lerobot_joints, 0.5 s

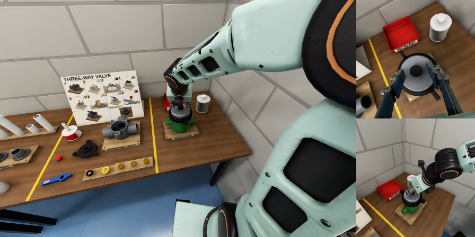R joints 1 6 34 118 -35 32 -125, 502 201 201, 53 3 -85, 6 -100 0, 58. Torso joints 255. Camera 0 146 613, 69 9 -71, 13 -99 0
{"j1.pos": 1.0, "j2.pos": 6.3, "j3.pos": 33.7, "j4.pos": 118.4, "j5.pos": -35.4, "j6.pos": 32.5, "j7.pos": -125.3, "grip.pos": 42, "t1.pos": 254.6}

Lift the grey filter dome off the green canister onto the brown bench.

{"j1.pos": 0.1, "j2.pos": 8.0, "j3.pos": 32.9, "j4.pos": 119.0, "j5.pos": -38.8, "j6.pos": 31.1, "j7.pos": -122.2, "grip.pos": 42, "t1.pos": 254.6}
